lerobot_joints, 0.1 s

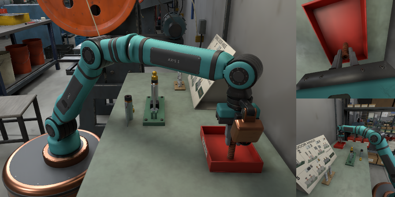R joints 33 35 58 0 86 58, 839 -509 70, 0 0 -100, 100 -2 0, 20. Camera 609 -1116 498, -4 91 -42, 100 4 -2
{"j1.pos": 33.2, "j2.pos": 34.6, "j3.pos": 58.5, "j4.pos": -0.1, "j5.pos": 86.5, "j6.pos": 57.9, "grip.pos": 18}

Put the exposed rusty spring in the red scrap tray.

{"j1.pos": 33.2, "j2.pos": 34.6, "j3.pos": 58.4, "j4.pos": 0.0, "j5.pos": 86.6, "j6.pos": 57.9, "grip.pos": 50}
